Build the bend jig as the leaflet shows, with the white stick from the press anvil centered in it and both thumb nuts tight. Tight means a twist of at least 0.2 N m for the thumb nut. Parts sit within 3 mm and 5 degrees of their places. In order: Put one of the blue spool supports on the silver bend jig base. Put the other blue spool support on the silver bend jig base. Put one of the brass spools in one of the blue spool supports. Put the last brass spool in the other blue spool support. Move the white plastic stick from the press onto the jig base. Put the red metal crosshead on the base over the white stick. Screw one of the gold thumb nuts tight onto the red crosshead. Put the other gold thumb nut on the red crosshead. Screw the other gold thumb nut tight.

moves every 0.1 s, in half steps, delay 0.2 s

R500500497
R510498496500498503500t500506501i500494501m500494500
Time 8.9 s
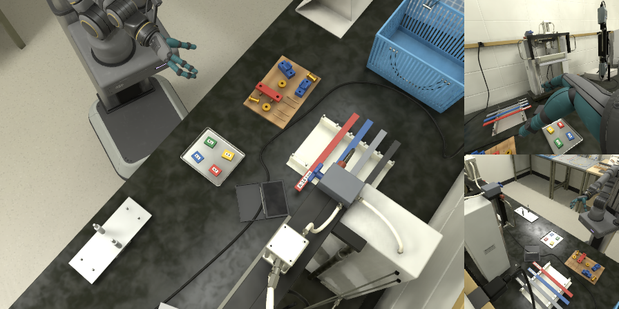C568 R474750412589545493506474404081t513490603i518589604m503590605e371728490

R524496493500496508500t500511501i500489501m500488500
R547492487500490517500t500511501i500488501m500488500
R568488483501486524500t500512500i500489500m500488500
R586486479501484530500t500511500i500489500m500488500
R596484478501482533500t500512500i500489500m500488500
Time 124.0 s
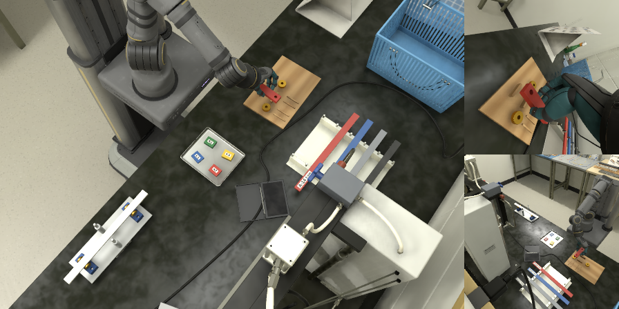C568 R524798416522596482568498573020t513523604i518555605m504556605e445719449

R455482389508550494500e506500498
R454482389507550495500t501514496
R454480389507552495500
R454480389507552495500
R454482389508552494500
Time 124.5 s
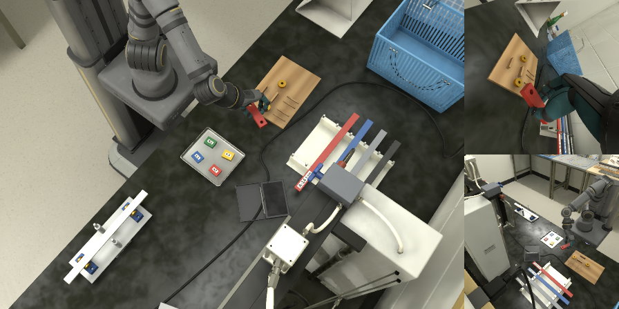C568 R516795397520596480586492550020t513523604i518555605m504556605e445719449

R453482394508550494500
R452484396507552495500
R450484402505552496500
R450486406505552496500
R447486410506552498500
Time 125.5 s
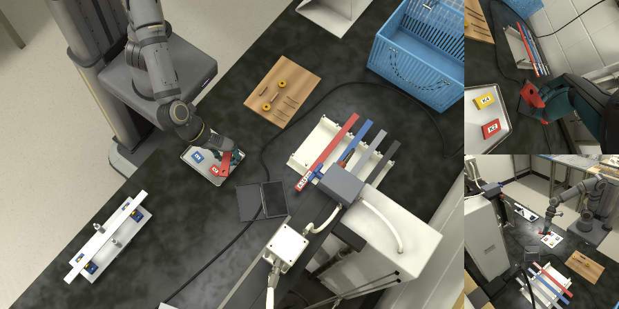C568 R494789357510597478596485477019t513523604i518555605m504556605e443718441

R441490436503552501500
R440492439503552503500
R438492441503552503500
R437494444503550503500
R436494446503550503500
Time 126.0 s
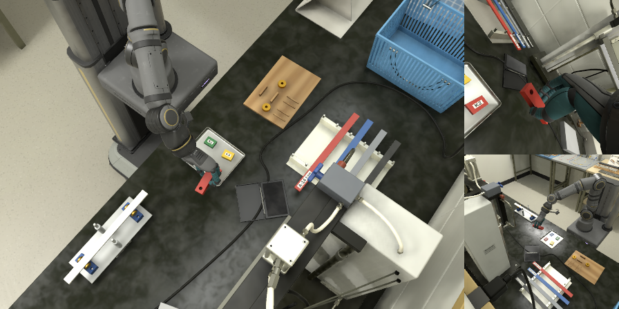C568 R482787345502598479582487444019t513523604i518555605m504556605e442718439

R437494448503552503500
R436494451504552505500
R434494452504552505500
R433496454502552506500
R432496457502552506500
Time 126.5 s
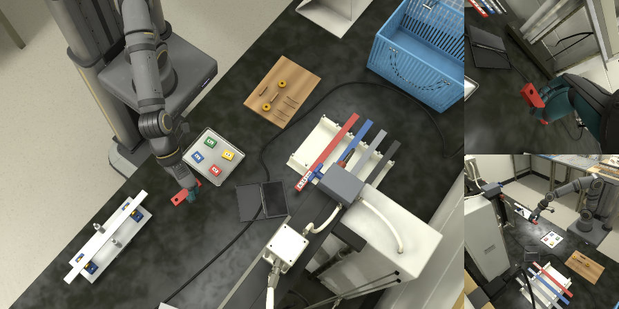C568 R470787336494598483561490421019t513523604i518555605m504556605e441718436

R431496460502552506500
R432496461503552507500
R430498462503552507500e471506462
R430498462503552507500
R427496461503554507500
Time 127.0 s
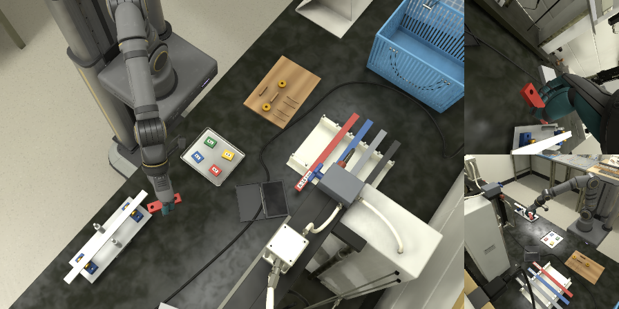C568 R455786327484598490527495404019t513523604i518555605m504556605e438719430

R430496462503554507500
R430498462503552507500
R430498462503552507500
R428498463503552507500
R430498462503552507500
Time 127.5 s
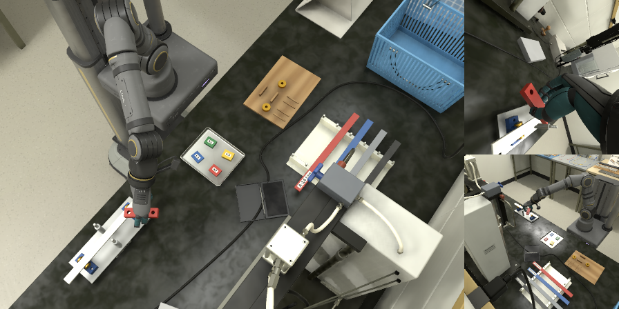C568 R440786320478598500491498400019t513523604i518555605m504556605e432721421

R430500462503552507500
R431500464505552507500
R431500464505550507500
R434502467505548507500
R447512472502538506500
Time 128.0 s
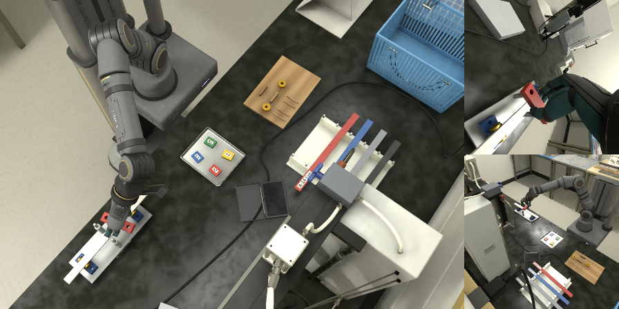C568 R426786313476596511457500410019t513523604i518555605m504556605e429726410

R461520479502528504500
R478518488500516504500
R489512494
hold
hold
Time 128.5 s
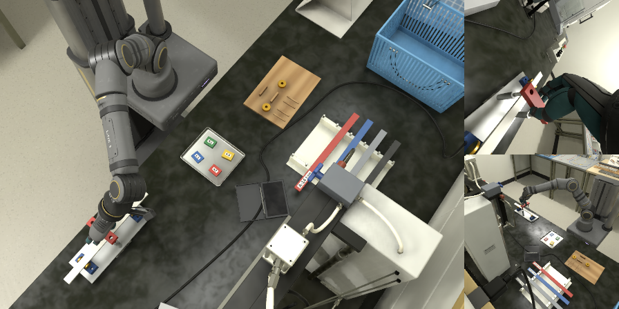C568 R417788309477596518439500421019t513523604i518555605m504556605e428733400

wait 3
R503498501
R503498503
hold
hold
Rt500514496m500495498
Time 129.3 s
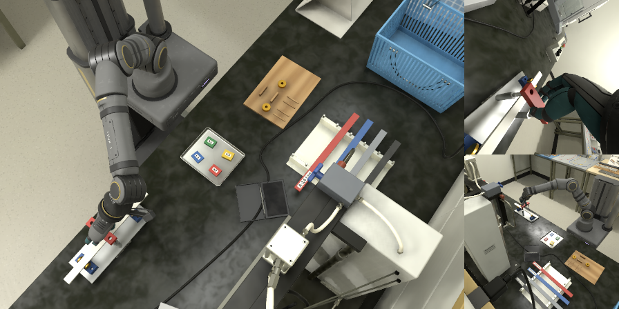C568 R416789309476595518438500422019t513523604i518555605m504556605e428733399

hold
hold
R502502499500502500500
R502506499501502502500
R502510499500504504500
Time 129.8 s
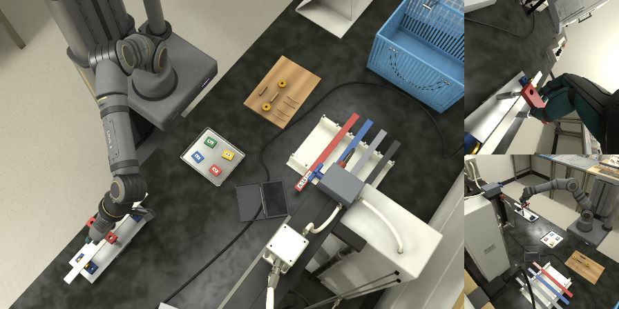C568 R417789310476595518438500422019t512523604i518555605m504556605e428733400

R502512499
R502514499500502504500
R500516500e494504496
R500516500
R501516502
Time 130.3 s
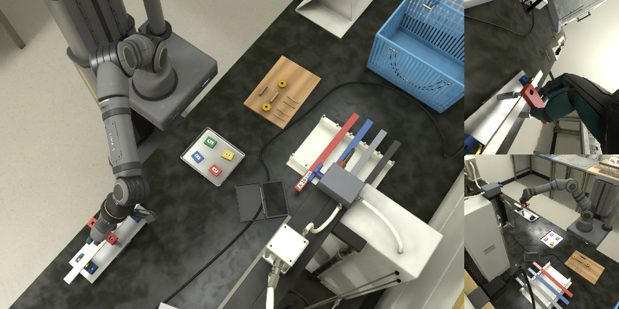C568 R417790309475595519436498423019t512523604i518555605m504556605e428733399

R503514501
R502514499
R500516500
R500516500
R501516502
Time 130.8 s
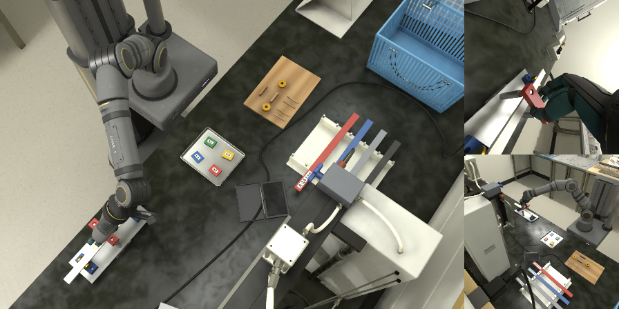C568 R417794310474595519436498423019t512523604i518555605m504556605e428734398

R502514499
R502514499
R502512499
hold
hold
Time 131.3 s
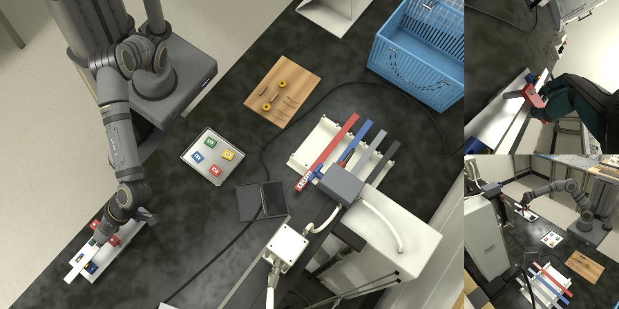C568 R417797310474595519436498423019t512523604i518555605m504556605e428735397

hold
Rt501513497i500493499
Rt501503500i500502501m500501500
Rt501490502i501517503m500510502
Rt500476501i501525501m501523502
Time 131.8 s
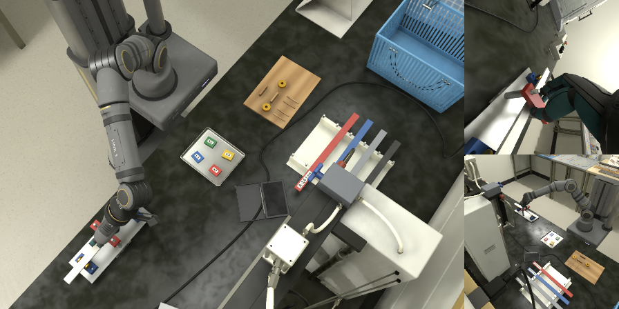C568 R417798309474595519436498423019t512523604i518555605m504556605e428735397

Rt499471499i502527498m502528500
R500500500t500477498i501519496m502521499
Rt501487498i501511497m501514498
Rt501492498
hold
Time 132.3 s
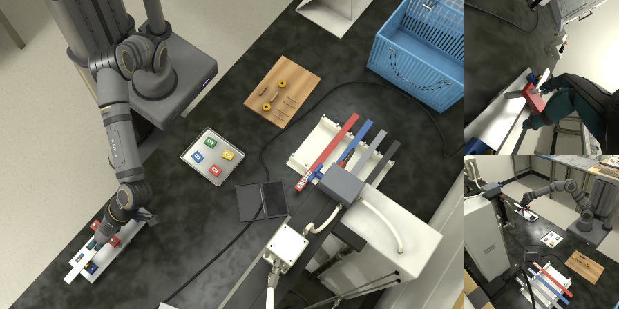C568 R417798310474595519436498423074t512497605i520584606m505583606e428735397

hold
Rt500499500
hold
hold
hold
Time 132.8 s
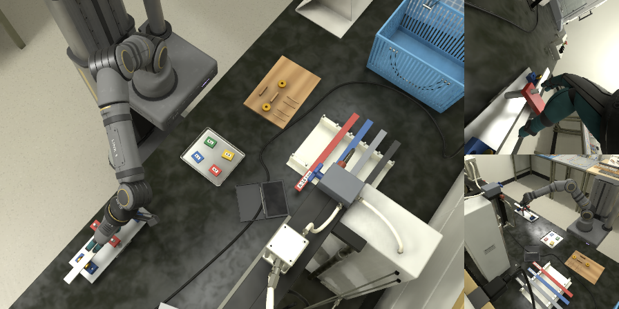C568 R417798310474595519436498423081t513489603i520589604m505590605e428735397

R503478503499498498500
R506462504499496498500
R506462504
R503474503e513490510
R503486503t500502501i500495501m500497500e519492509
R514482512497496497500t500508501i500488501m500492500
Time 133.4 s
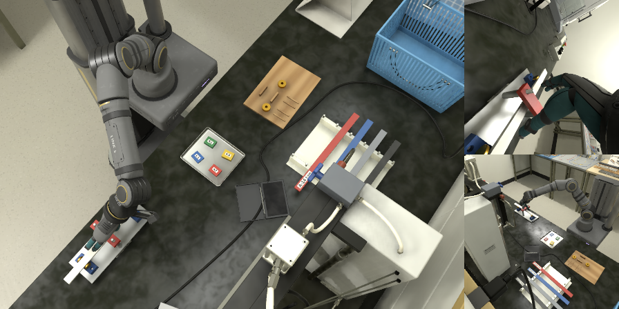C568 R417794310474595518437498422081t513489603i520589604m505590605e428733399

R526472526494492496500t500511501i500485501m500488500
R550472551488486492500t500512500i500487500m500488500
R570480575483482490500t500512500i500488500m500488500
R587490594478478488500t500512500i500489500m500488500
R598496604476476489500t500512500i500495500m500488500
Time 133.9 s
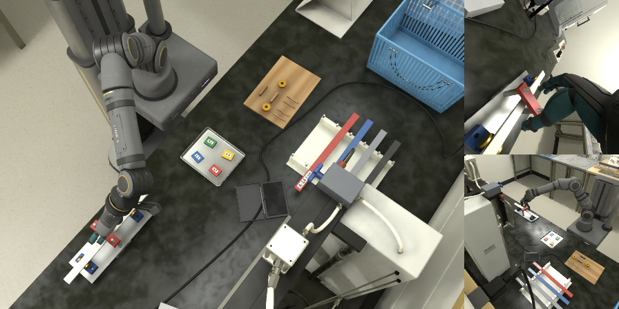C568 R420790312475596515440497420068t513498604i520576605m505580605e431729405

R602500609475476487500t500505500i500496500m500495500
R603502611475476487500t500504500m500496500
R602502609477476486500t499500500i500499500m500499500
R602502609479476487500t500506500i500497500m500496500
R601502607485476489500t500502500i500499500m500499500
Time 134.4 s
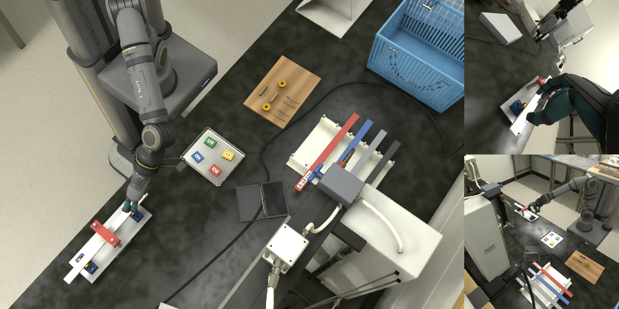C568 R440789332483598494454486413040t513513604i520564605m505565605e439719430

R603502606487476490500t500506499i500497499m500497499e517516619
R602500605492476492500t500499500i500501500m500501500
R604500604497476493500t500499500m500501500
R604500604500478496500
R606500603505478496500
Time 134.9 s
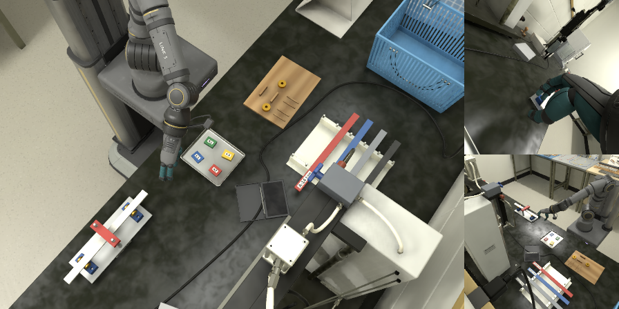C568 R461789353492598479467478408032t513518604i520561605m505562605e444720455

R606500603508478499500
R606500603513478499500e462502507
R606500603518480501500
R608498602520480502500
R608498602521480504500
